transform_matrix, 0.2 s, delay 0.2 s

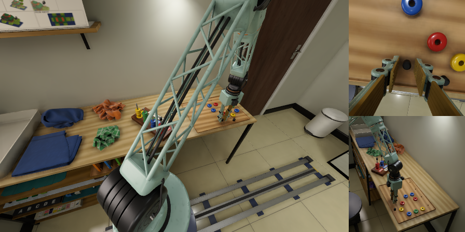R -613 -417 32, 0 0 -100, -100 1 0, 34. Base. Head -108 44. Camera -45 132 727, -22 -69 -69, -95 31 0
matrix: -0.010 -1.000 0.001 -0.613 -1.000 0.010 -0.001 -0.417 0.001 -0.001 -1.000 0.032; gripper: 0.034
base: 0.000 0.000 0.000
head: -1.883 0.767

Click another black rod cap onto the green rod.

matrix: -0.010 -1.000 0.000 -0.613 -1.000 0.010 -0.002 -0.417 0.002 0.000 -1.000 0.032; gripper: 0.000
